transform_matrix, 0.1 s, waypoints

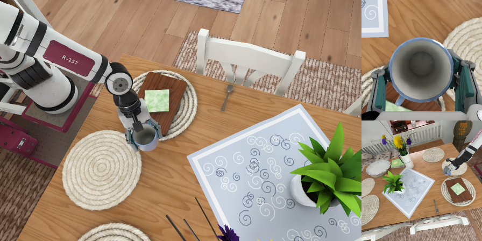R 779 -72 900, 28 -29 -92, -73 -69 -1, 77. Camera 1022 -261 1639, -20 36 -91, 94 35 -7
matrix: 0.627 -0.726 0.280 0.779 -0.668 -0.687 -0.286 -0.072 0.400 -0.008 -0.916 0.900; gripper: 0.077

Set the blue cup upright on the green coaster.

matrix: 0.674 -0.678 0.293 0.755 -0.625 -0.735 -0.262 0.003 0.393 -0.006 -0.919 0.900; gripper: 0.067
